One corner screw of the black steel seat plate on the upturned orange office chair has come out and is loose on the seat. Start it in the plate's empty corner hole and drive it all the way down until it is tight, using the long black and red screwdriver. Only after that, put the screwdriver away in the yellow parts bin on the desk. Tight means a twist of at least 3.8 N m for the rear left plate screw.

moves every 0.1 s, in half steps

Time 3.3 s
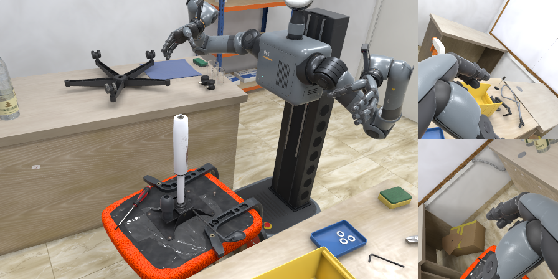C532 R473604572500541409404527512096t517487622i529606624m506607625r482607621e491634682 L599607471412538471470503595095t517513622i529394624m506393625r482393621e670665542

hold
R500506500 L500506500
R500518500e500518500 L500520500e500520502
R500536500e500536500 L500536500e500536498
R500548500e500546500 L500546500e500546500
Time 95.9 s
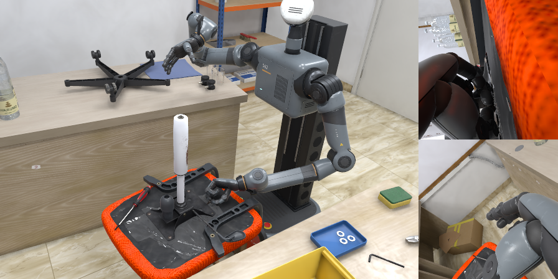C532 R473619572500541409404527512096t517487622i529606623m506607625r482607621e491649682 L507740507438552441576519438000t517463608i525445608m506456575r487460567e638699532

hold
Lt500499500i500498502
hold
L500502500
L502502502i500497502
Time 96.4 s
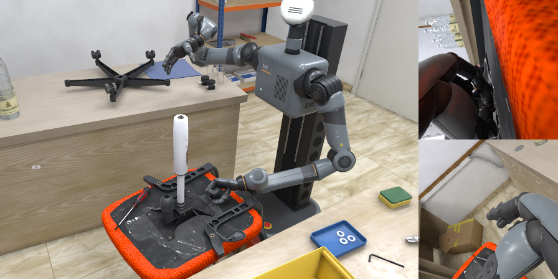C532 R473619572500541409404527512096t517487622i529606623m506607625r482607621e491649682 L507740508438552441576519438000t517462607i525445609m506456575r487460567e638699532

L504500502
L504500502t500502500i500497501
Lt501507500i501491500
Lt501510500
L500500500t500508500i500494499
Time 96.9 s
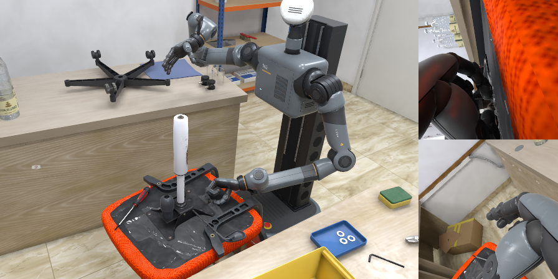C532 R473619572500541409404527512096t517487622i529606624m506607625r482607621e491649682 L507740508438552441576519438004t518468607i525437610m506456575r487460567e639699533

Li500499499
hold
hold
hold
L496500502500496500500
L492500503500492500500
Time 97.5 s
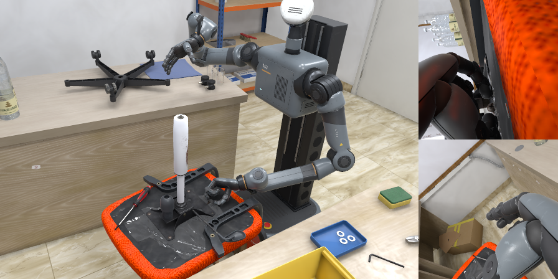C532 R473619572500541409404527512096t517487622i529606624m506607625r482607621e491649682 L507740508439552440577519439009t517472607i526436609m506456575r487460567e638699533

L492500501
L494502497
L496504496
L496504496
hold
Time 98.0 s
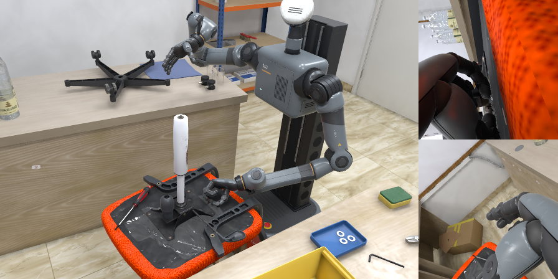C532 R473619572500541409404527512096t517487622i529606624m506607625r482607621e491649682 L505741507440552439578519440009t517472607i526436609m506456575r487460567e636701535

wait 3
Lt500499500i500501500m500500498r500500498
Lt500498500i500502500m500500499r500500499
Li500501500
Li500501500m500500499r500500499
Lt500501500m500500501r500500501
Lt500500499i500501500m500500499r500500499
Li500501500m500500499r500500499
Lt500501500m500500501r500500501
Lt500499501i500501500m500501500r500499500
Li500502500m500500501r500500501
Lt500496500i499505500m500500501
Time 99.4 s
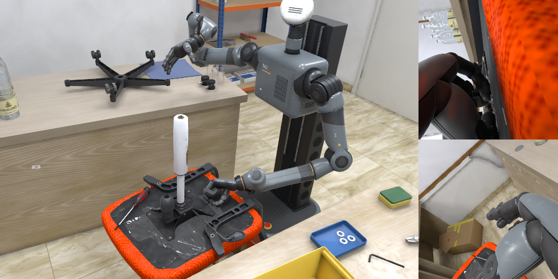C532 R473619572500541409404527512096t517487622i529606624m506607625r482607621e491649682 L505741507440552439578519440005t517470608i525439609m506457574r487460566e636701535

Lt500496500
Lt500496500i500505500
Lt500497500i499505500
Lt500501500i500501500
Lt501500499i500500499m500500498r500500499
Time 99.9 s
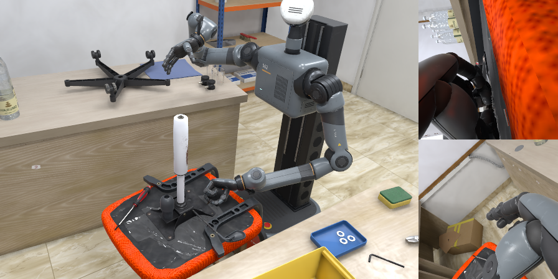C532 R473619572500541409404527512096t517487622i529606624m506607625r482607621e491649682 L505741508440552439578519440000t517467608i525444609m506456575r487460566e636701535

Lr500500498
Lt501498499i500502499m500500497
Lt500498500r500500498
Lm500500498
hold
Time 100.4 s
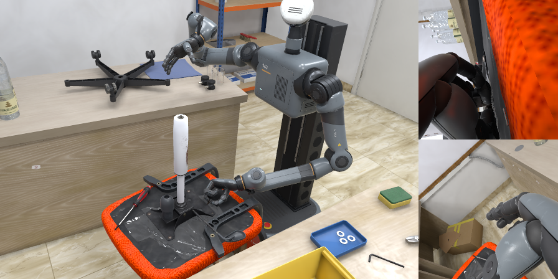C532 R473619572500541409404527512096t517487622i529606624m506607625r482607621e491649682 L505741507440552439578519440000t517467607i525444609m506456572r487460564e636701535

L500500498
hold
hold
L500498500
L500496500
